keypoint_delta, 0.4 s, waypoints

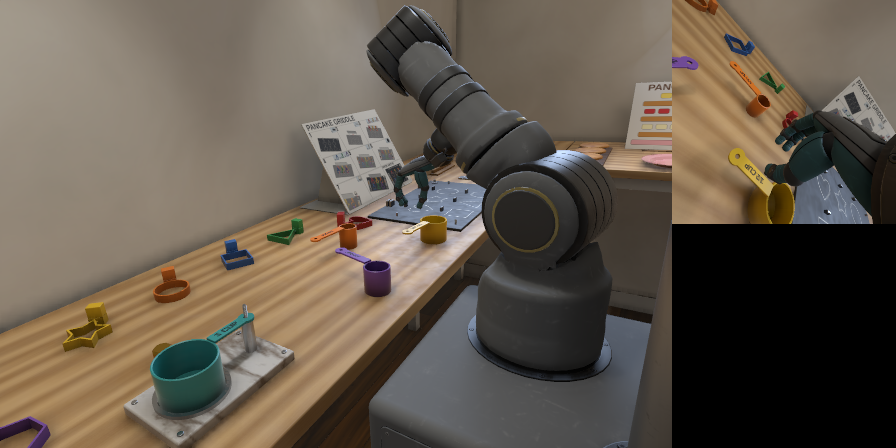R 149 279 917, -3 100 7, -75 -7 66, 29, tips 13 19 104, 20 61 106, 5 61 105. Base. Camera 1254, -2 33 94, 100 7 0

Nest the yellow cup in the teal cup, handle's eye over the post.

R519504523507498479503504489t500498500i500501499m500500500 B501500500
